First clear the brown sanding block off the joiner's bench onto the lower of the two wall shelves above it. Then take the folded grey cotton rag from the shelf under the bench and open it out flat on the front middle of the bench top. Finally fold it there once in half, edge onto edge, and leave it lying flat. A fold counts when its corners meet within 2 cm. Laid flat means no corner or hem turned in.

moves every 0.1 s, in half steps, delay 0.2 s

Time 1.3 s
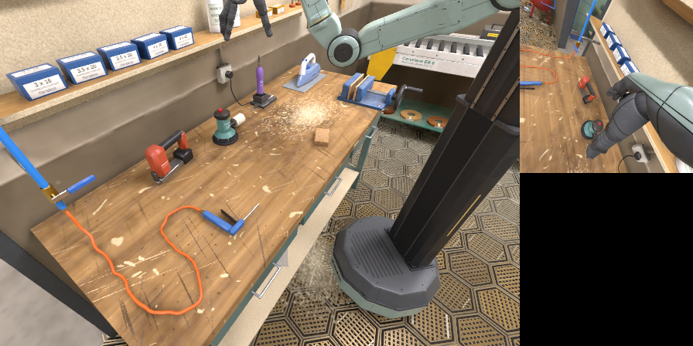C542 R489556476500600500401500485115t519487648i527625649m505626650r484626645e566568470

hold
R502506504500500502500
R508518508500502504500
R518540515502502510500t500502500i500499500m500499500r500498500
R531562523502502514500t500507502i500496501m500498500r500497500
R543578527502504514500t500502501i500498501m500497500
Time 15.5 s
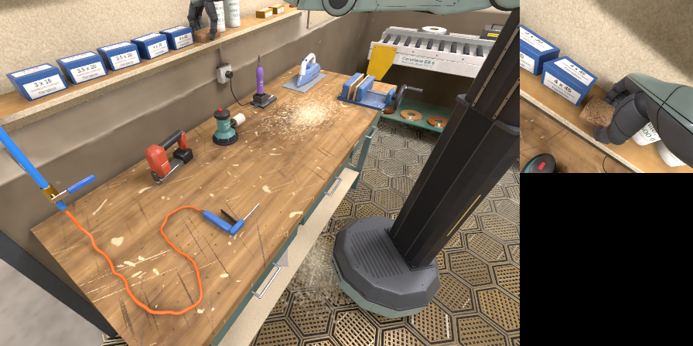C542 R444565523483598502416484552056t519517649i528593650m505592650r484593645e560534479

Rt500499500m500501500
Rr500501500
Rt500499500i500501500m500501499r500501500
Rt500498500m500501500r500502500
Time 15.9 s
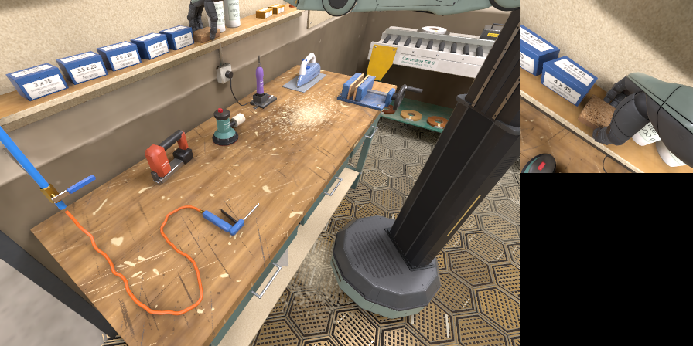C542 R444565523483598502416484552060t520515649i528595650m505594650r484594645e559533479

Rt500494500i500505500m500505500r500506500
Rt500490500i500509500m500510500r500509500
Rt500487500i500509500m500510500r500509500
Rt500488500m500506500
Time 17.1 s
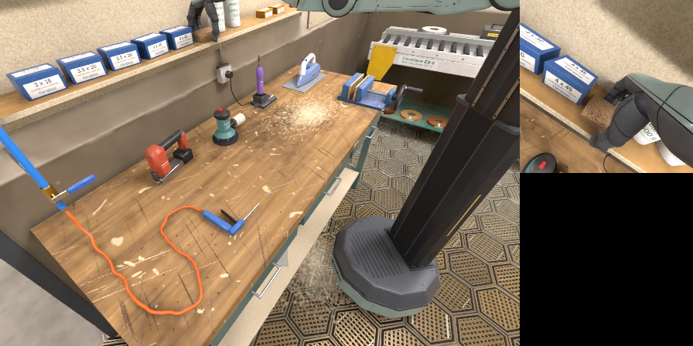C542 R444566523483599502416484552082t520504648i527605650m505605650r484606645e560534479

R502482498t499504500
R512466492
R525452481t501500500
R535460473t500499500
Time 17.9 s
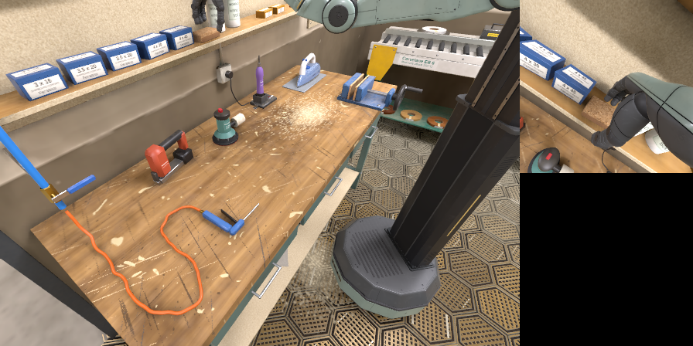C542 R454556516482598503416483552078t519508648i527605650m505605650r484606645e561548476

R559500458
R565502454
R573514450498502498500
R576532448496504498500
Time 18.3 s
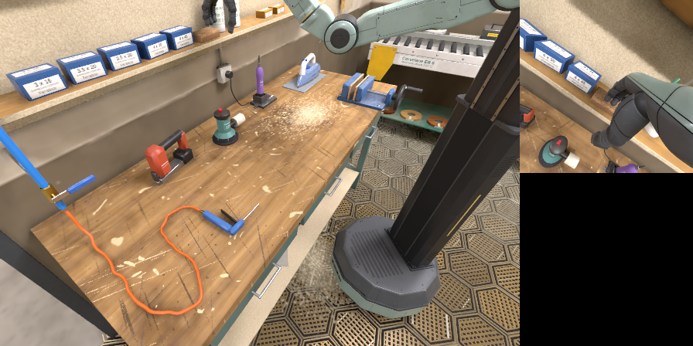C542 R466556507482598503416483552078t519507648i527605650m505605650r484606645e565562472

R566554448496506496500
R554568446494506496500t500501500i500499500m500499500r500499500
R544572439494502496500
R538570433496500494500i501500500
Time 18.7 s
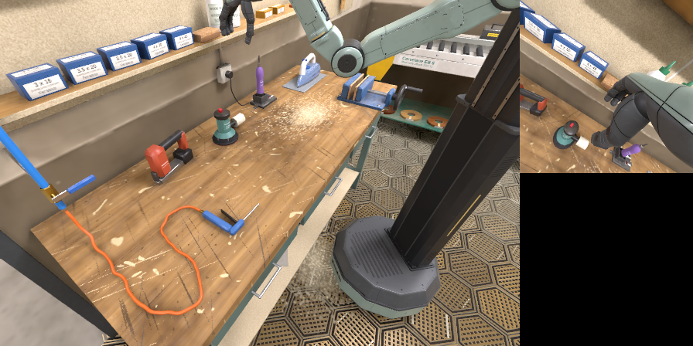C542 R480566496482598501418484556078t519507648i527605650m505605650r484606645e572580465

R536568429496498494500i500499500
R536566427496498494500t500501500r500499500
R536566425496496494500i500499500m500499500
R534562425496496494500t500501500
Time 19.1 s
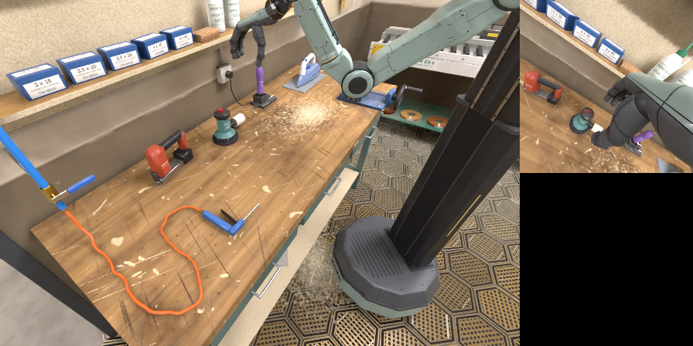C542 R488581480484599498418488556077t519508648i527604650m505604650r484605645e580593456

R534560423496494494500
R536558423498494496500
R538558423498494496500
R538558423498492494500t500501500r500499500
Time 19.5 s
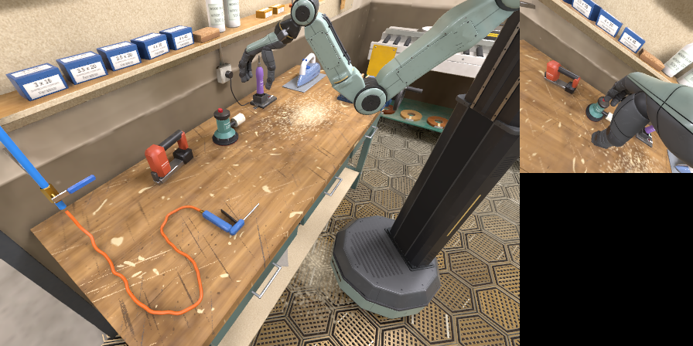C542 R497596461488599495415492552075t519509648i527603650m505604650r484604645e590603447

R540556425498492494500i500499500m500499500
R542554425498490494500t500501500
R544554425498490494500
R544554425498490494500
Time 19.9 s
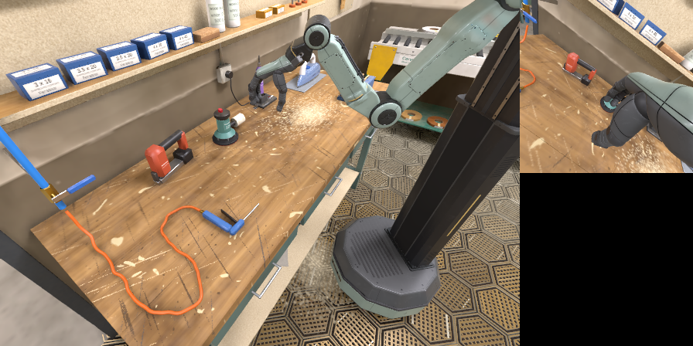C542 R506609444492599494412496546074t519509648i527603650m505603650r484603645e601611440

R546552425500490494500
R548552427500490494500t500501500r500499500
R552552428500488494500i500499500m500499500
R554552428500486496500t500501500
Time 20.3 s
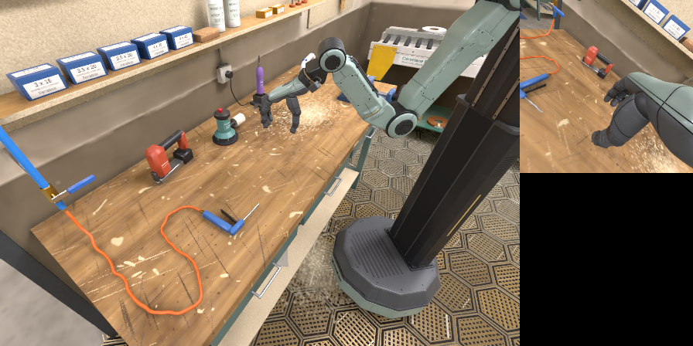C542 R515619429496600493409499541074t520510648i527603650m505603650r484603645e613617434

R556550428502488496500
R556550430502488496500t500501500r500499500
R558550432500486496500i500499500m500499500
R560550434502484496500t500501500
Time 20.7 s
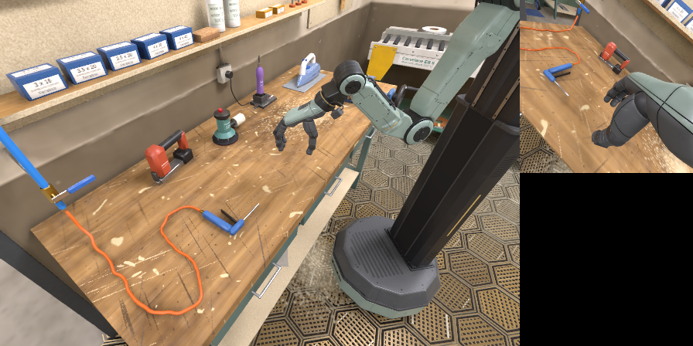C542 R527630413499600495405501532072t520510648i527602650m505602650r484602645e626622432

R562550436502484496500
R564550436502484496500t500501500
R566550438502482498500m500499500
R568550438502480500500t500501500r500499500
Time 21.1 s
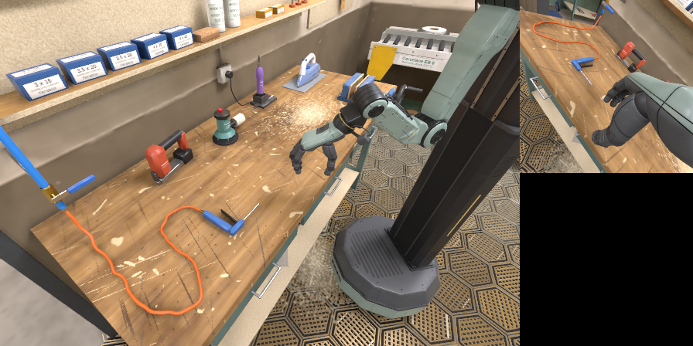C542 R541641398502600497402503520071t520511648i527601650m505601650r484602645e638625432

R568550438502480500500i500499500
R566550440502480500500i500499500
R562546444500480502500i500499500m500499500
R553540452500482502500
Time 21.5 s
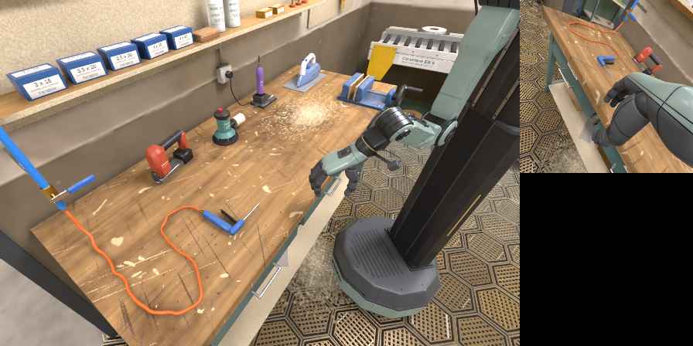C542 R556653384502600500400502505070t520512648i527601650m505601650r484601646e648626436

R537528467498486502500
R521518479498492500500
R510508490498496500500
hold
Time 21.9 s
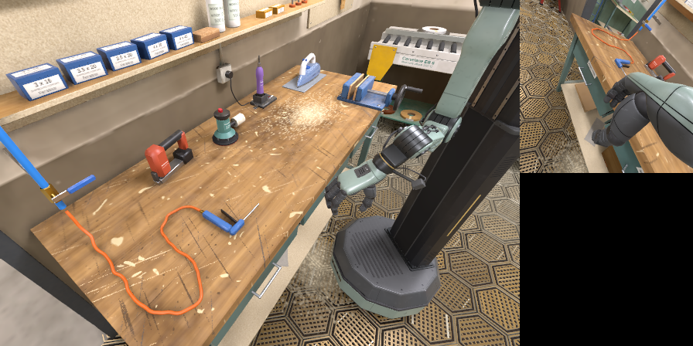C542 R564659376500600500400500495069t520512648i527600650m505600650r484601646e653626440

hold
hold
R500502500
R500506500e498506498
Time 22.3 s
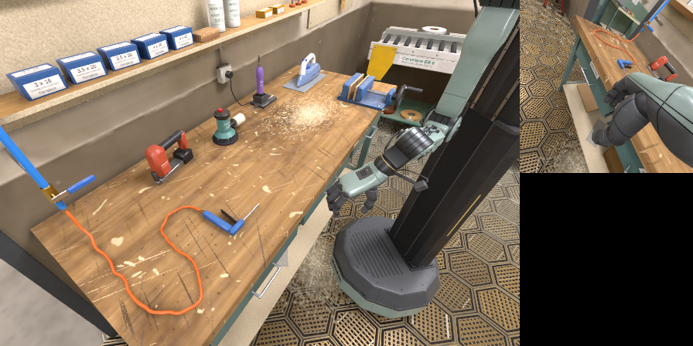C542 R564659376500600500400500494069t520512648i527600650m505600650r484601646e654626440

R500514500e498514498
R498520500e498522498
R500524500e498526498
R500530500e500532500
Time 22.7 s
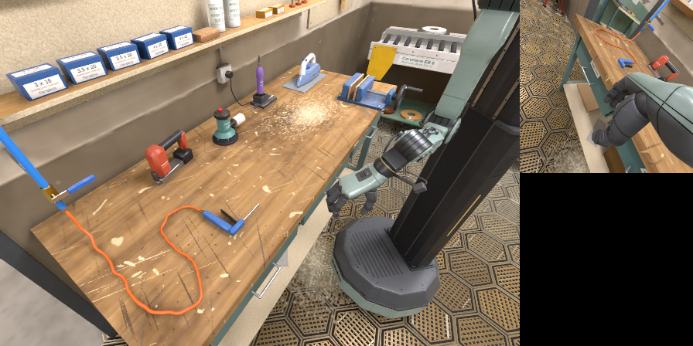C542 R564662376500600500400500494069t520512648i527600650m505600650r484601646e654629440

R500538500e500538500
R500544502e500542500
R500548500e500542500
R500550500e500540500
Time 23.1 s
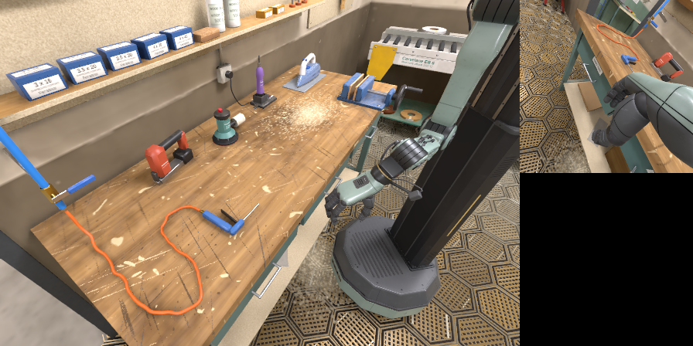C542 R564672376500600500400500494069t520512648i527600650m505600650r484601646e654637440

R500546500e500540500
R500540500e500540500
R500538500e500540500
R500538500e500540500
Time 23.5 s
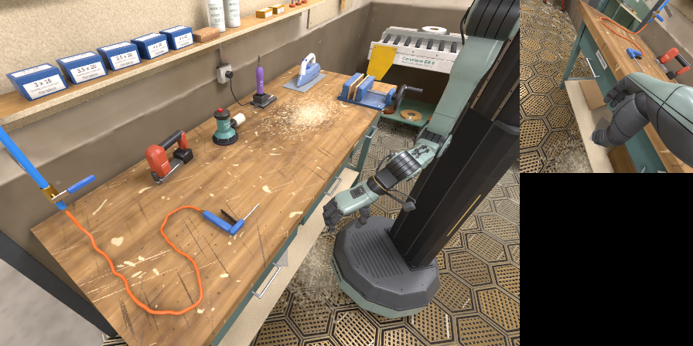C542 R564682376500600500400500494069t520512648i527600650m505600650r484601646e654646440

R500540500e500540500
R500542500e500540500
R500540500e500540500
R500540500e500540500
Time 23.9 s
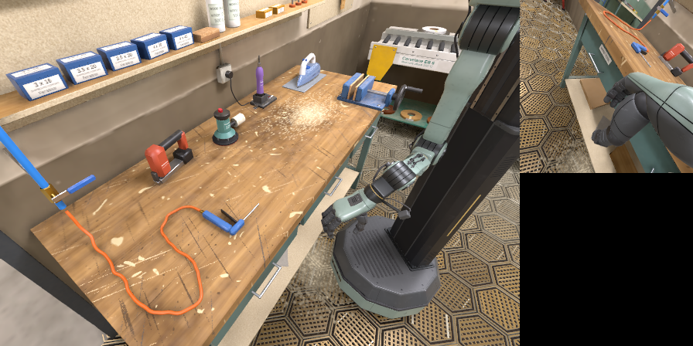C542 R564691376500600500400500494069t520512648i527600650m505600650r484601646e654655440

R500538500e500540500
R500538500e500540500
R500538500e500540500
R500542500e500540500
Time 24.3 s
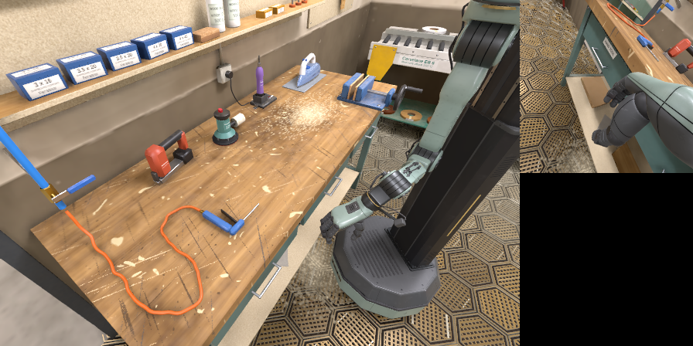C542 R564699376500600500400500494069t520512648i527600650m505600650r484601646e654664440

R500542500e500540500
R500538502e500540500
R500538502e500540500
R502538500e500540500
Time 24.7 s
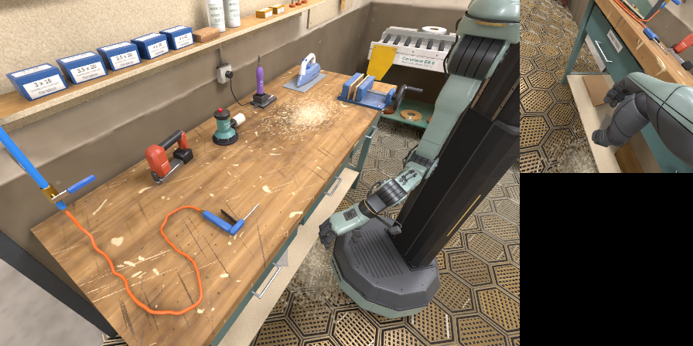C542 R564708376500600500400500494069t520512648i527600650m505600650r484601646e654673441

R502538500e498540498
R500542500e498540498
R498542500e498540498
R500538500e498540498
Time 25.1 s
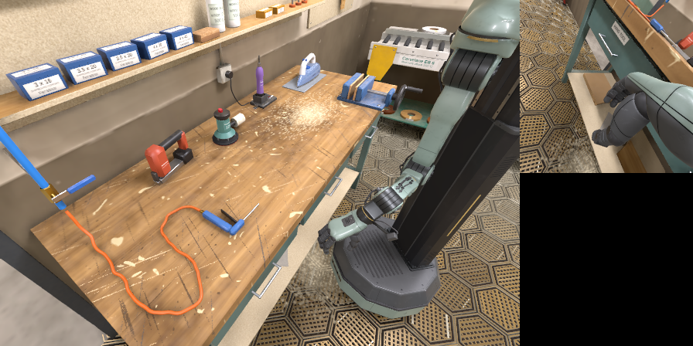C542 R564717376500600500400500494069t520512648i527600650m505600650r484601646e654682441

R500540500e500540500
R500540500e500540500
R500542500e500540500
R500540500e498540498
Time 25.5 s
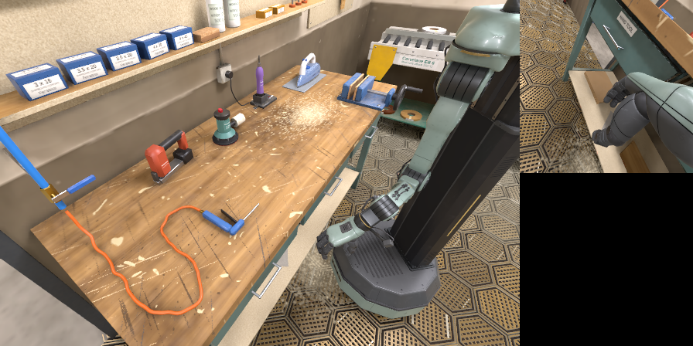C542 R564727376500600500400500494069t520512648i527600650m505600650r484601646e654691441

R500538500e498540498
R500538500e500540500
R500540500e500540500
R500540500e500540500
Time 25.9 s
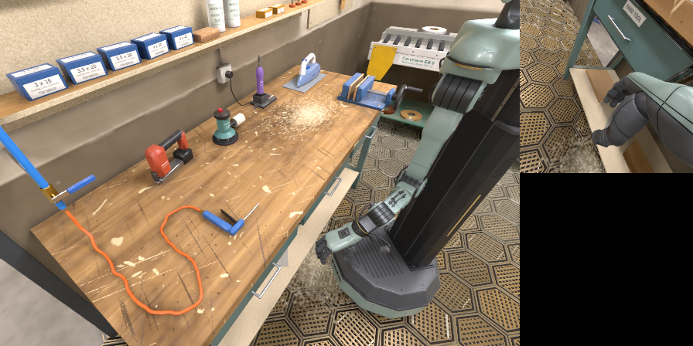C542 R564735376500600500400500494069t520512648i527600650m505600650r484601646e654700440

R500540500e500540500
R500540500e500540500
R500540500e500540500
R500540500e500540500
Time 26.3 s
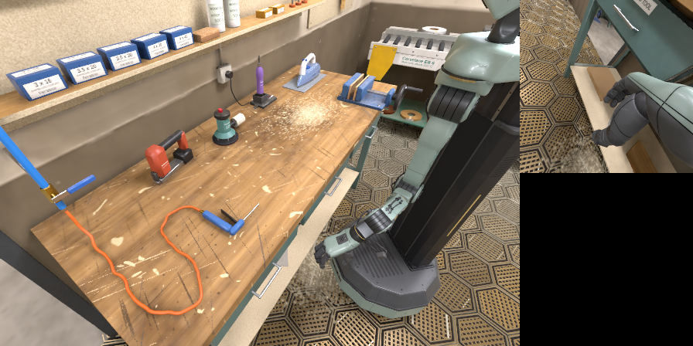C542 R564743376500600500400500494069t520512648i527600650m505600650r484601646e654708440

R500538500e500540498
R500540500e500540500
R500538500e500540498
R502534500e498540498
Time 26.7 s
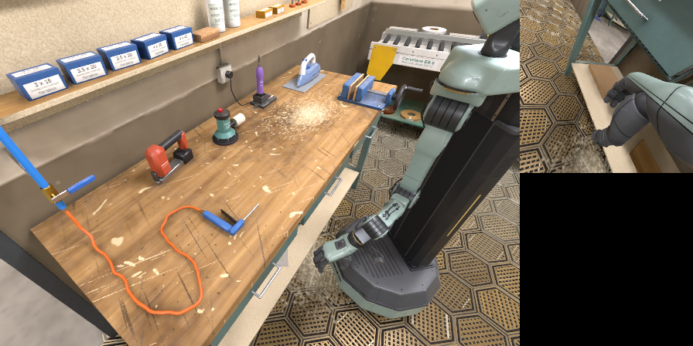C542 R564752376500600500400500494069t520512648i527600650m505600650r484601646e654717440

R500526500e498538496
R500520500e498528498
R500514500e498516498
R500508500
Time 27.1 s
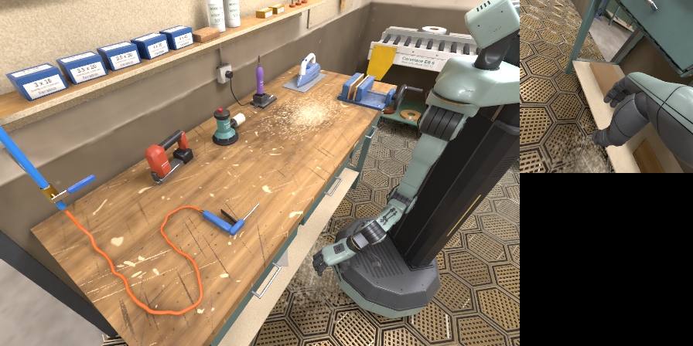C542 R564758376500600500400500494069t520512648i527600650m505600650r484601646e654725440

hold
hold
hold
R500502500
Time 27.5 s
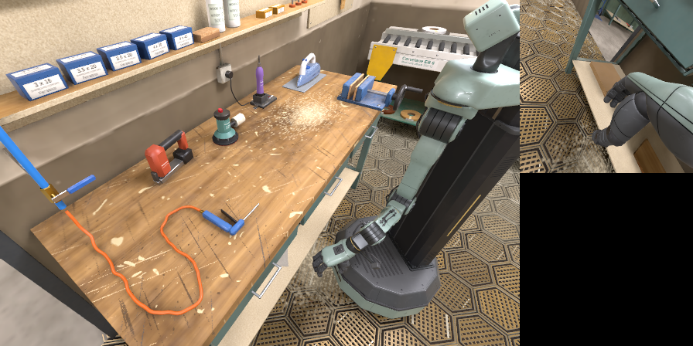C542 R564759376500600500400500494069t520512648i527600650m505600650r484601646e654726440

R500508500e500508500
R500522500e500522500
R500536500e500536500
R500546500e500542500
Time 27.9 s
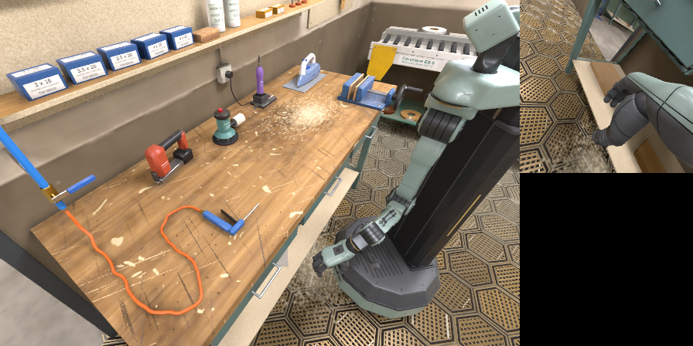C542 R564762376500600500400500494069t520512648i527600650m505600650r484601646e654728440

R500554500e502542502
R500548500e502540502
R500540500e500540500
R500538500e500540500
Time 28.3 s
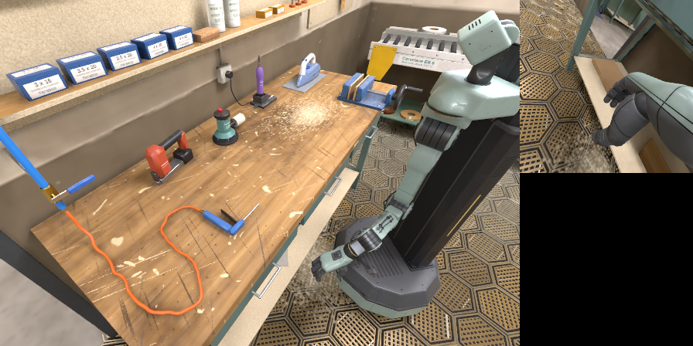C542 R564773376500600500400500494069t520512648i527600650m505600650r484601646e654737441

R500538500e500540500
R500540500e500540500
R500542500e500540500
R500540500e500540500
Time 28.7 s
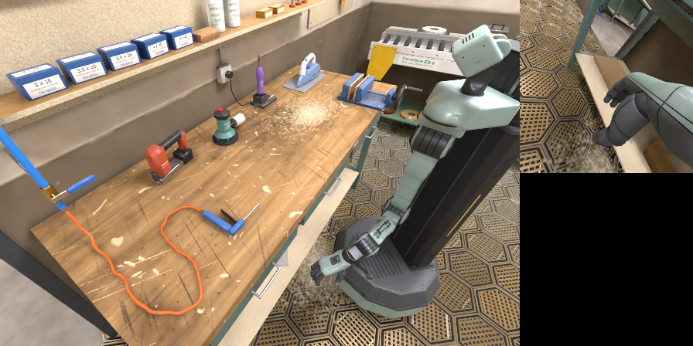C542 R564782376500600500400500494069t520512648i527600650m505600650r484601646e654746440

R500538500e500540500
R500534500e498540498
R500524500e496538496
R500510500
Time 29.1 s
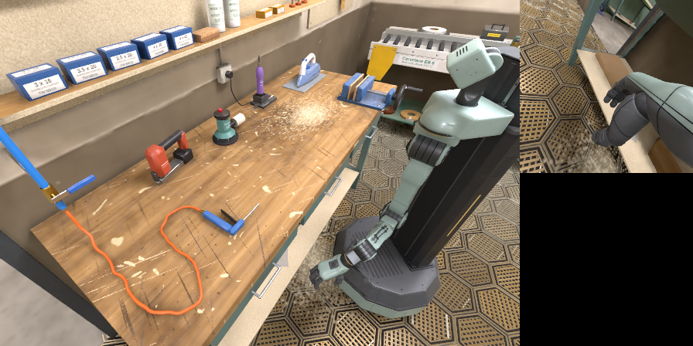C542 R564790376500600500400500494069t520512648i527600650m505600650r484601646e654755440

hold
hold
hold
hold
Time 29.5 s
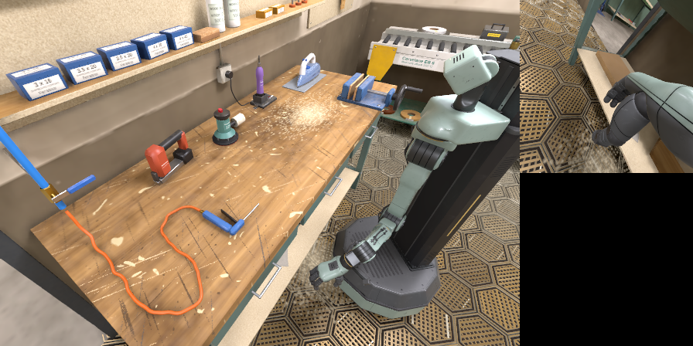C542 R564791376500600500400500494069t520512648i527600650m505600650r484601646e653758440

R494506508
R485512520502502498500
R471520537502504498500
R460528551502504498500
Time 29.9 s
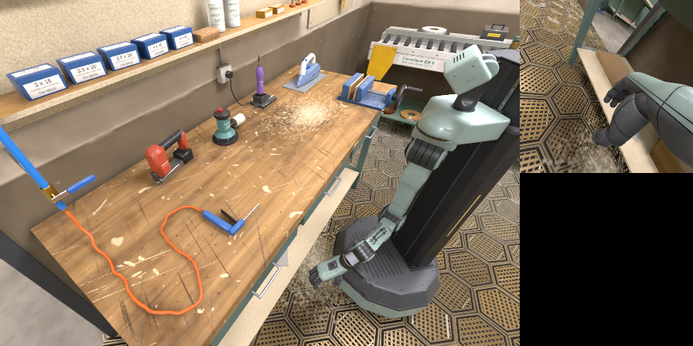C542 R563792378501600500400501494069t520512648i527600650m505600650r484601646e654758440

R454536563502506498500
R450540572502506498500
R450542576502506498500
R450540576502506498500
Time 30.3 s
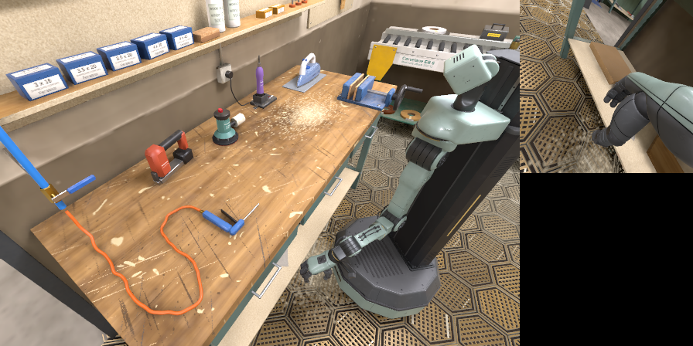C542 R553800391503600501400503498069t520512648i527600650m505600650r484601646e654758440

R452540577
R452542577502504500500
R454542577500506502500
R456540579500506502500
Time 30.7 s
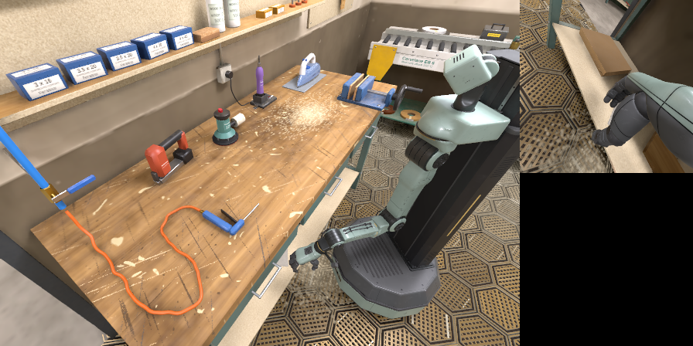C542 R543809409506600502400506502069t520512648i527600650m505600650r484601646e651758440

R458540581500506502500
R456540581500504504500
R456538581500504504500
R458536579500506506500
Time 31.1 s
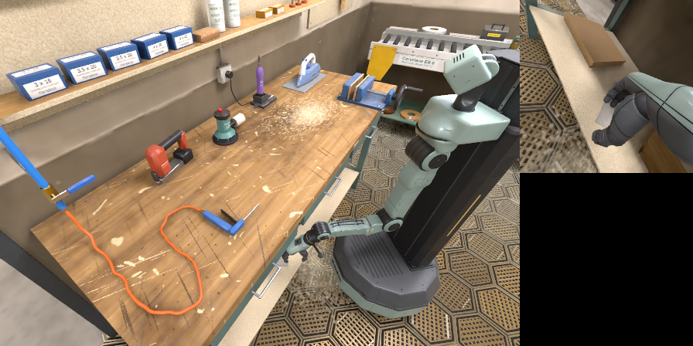C542 R534818427505600500400505505069t520512648i527600650m505600650r484601646e647757440

R462532573
R468528565500504506500
R473518549
R485512528502502504500
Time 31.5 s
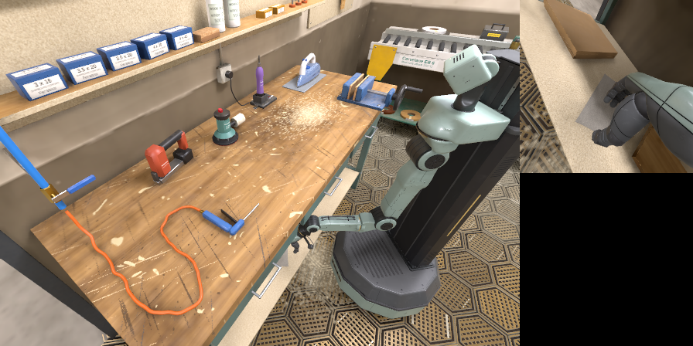C542 R526825443502600499400502509069t520512648i527600650m505600650r484601646e640757441

R492504512
hold
hold
hold
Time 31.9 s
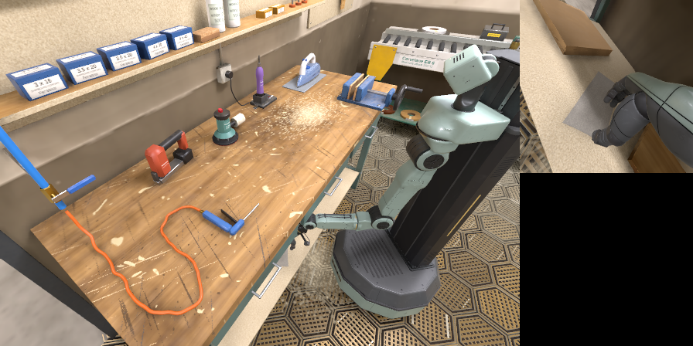C542 R524827447500600500400500509069t520512648i527600650m505600650r484601646e639756442

R494512500
R486526500
R476546501
R470560503
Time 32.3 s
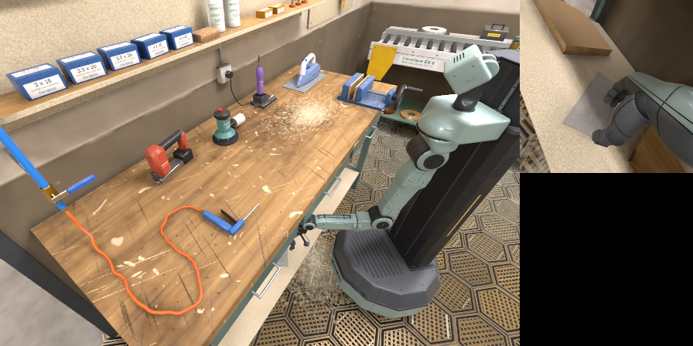C542 R522830447500600500400500509069t520512648i527600650m505600650r484601646e637756442

R474564503
R484560500
R494544500
R500526500
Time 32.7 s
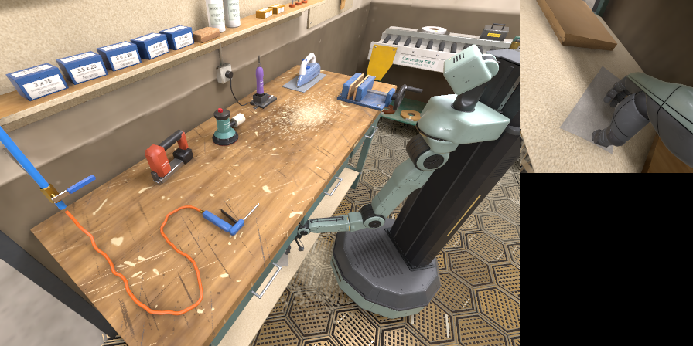C542 R517843447500600500400500509069t520512648i527600650m505600650r484601646e627754443

R500512500
hold
Rt500502500m500502500
hold
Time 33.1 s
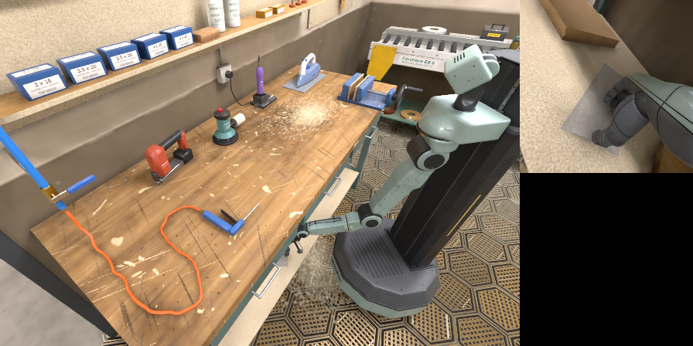C542 R516846447500600500400500509069t519511648i527600650m505598650r484601646e625753443

Rt500503500i500498500m500499500r500498500
Rt500506500i500495500m500495500r500495500
Rt500510500i500491500m500491500r500492500
Rt500513500i500490500m500496500r500490500
